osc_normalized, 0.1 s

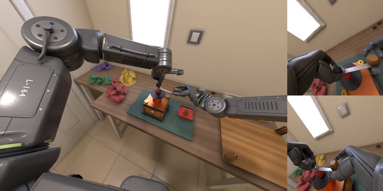R 545 -85 229, 22 91 -36, 97 -24 0, 18, tips 13 18 104, 13 61 105, 5 36 62, -8 34 56, -18 33 50. L 565 4 247, 0 0 -100, -99 -11 0, 12, tips 13 -23 105, 13 -55 105, 6 -38 53, -8 -36 47, -18 -35 43. Base. Camera 134 13 576, 70 13 -70, 18 -98 0

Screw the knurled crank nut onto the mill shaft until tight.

[0.000, 0.000, 0.000, 0.000, 0.000, 0.000, 0.54, 0.000, 0.000, 0.000, 0.000, 0.000, 0.000, 0.000, 0.000, 0.000, 0.000, 0.000, 0.000, 0.000, 0.000, 0.000, 0.000, 0.000, 0.000, 0.000, 0.000, 0.000, 1.00, 0.000, 0.000, 0.000, 0.000, 0.000, 0.000, 0.000, 0.000, 0.000, 0.000, 0.000, 0.000, 0.000, 0.000, 0.000, 0.000, 0.000, 0.000]
